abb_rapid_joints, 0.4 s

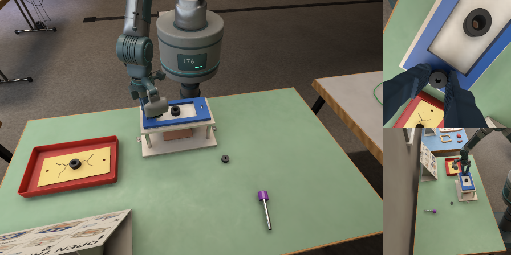R joints 19 42 102 0 35 45, 553 -183 157, 0 1 -100, 91 42 0, 28. Torso joints 251. Base. Camera 1069 -74 695, -64 5 -77, 7 100 1
MoveAbsJ [19.4,42.3,102.4,0.3,35.4,45.3], vmax, fine, tool0;
g_MoveTo 27.7;
Set_torso [250.7];
Set_base [0.0,0.0,0.0];

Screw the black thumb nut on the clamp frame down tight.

MoveAbsJ [20.7,42.5,101.8,0.6,35.4,97.8], vmax, fine, tool0;
g_MoveTo 0.0;
